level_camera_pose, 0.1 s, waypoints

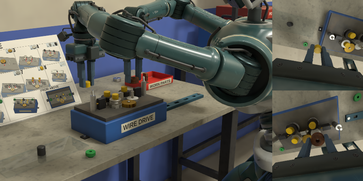R -10 351 1289, 0 100 0, 70 0 71, 39. L -148 320 1124, 0 100 -1, 70 0 72, 21. Base. Camera 514, 0 29 96, 100 0 0
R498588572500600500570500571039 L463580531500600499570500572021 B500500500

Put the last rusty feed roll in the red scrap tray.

R500584578500600500569500572026 L463580531500600499569501572009
